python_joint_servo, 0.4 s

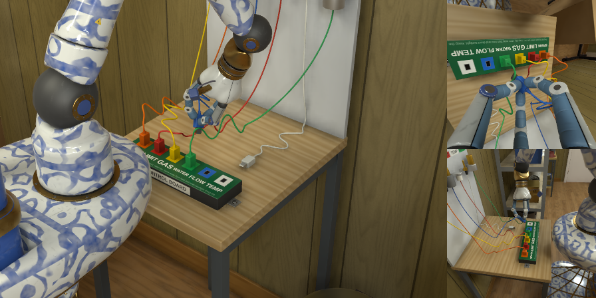R joints 6 25 -20 124 39 56 -112, 382 -32 886, -7 47 -88, 55 75 36, 12, tips 0 -9 145, 15 6 145, -15 6 144. Torso joints 510. Camera -647 -910 1717, 65 52 -56, 62 -78 0
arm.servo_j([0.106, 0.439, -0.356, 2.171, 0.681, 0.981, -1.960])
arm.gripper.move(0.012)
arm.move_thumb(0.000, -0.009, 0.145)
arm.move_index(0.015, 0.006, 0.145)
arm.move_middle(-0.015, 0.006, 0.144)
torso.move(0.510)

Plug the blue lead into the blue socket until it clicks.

arm.servo_j([0.350, 0.565, -0.338, 2.138, 0.741, 1.115, -2.486])
arm.gripper.move(0.000)
arm.move_thumb(0.000, -0.006, 0.144)
arm.move_index(-0.003, 0.002, 0.136)
arm.move_middle(0.002, 0.002, 0.135)
